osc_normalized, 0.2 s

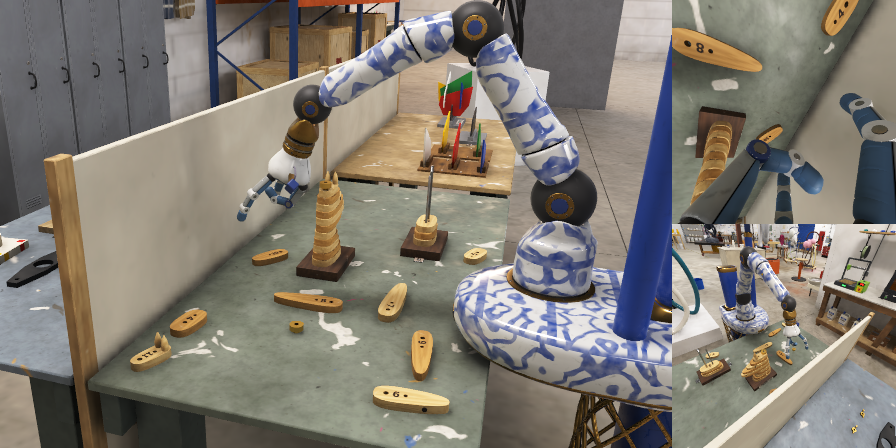R 619 -4 184, 34 -4 -94, 93 -12 34, 104, tips 0 27 97, 66 38 147, -67 38 147. Base. Camera 154 1154 627, 26 -90 -35, -96 -28 3

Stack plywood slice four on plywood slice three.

[0.085, 0.249, -0.121, 0.001, 0.044, -0.037, -0.46, 0.000, 0.000, 0.000, 0.000, 0.000, 0.000, 0.000, 0.000, 0.000, 0.000, 0.000, 0.000]
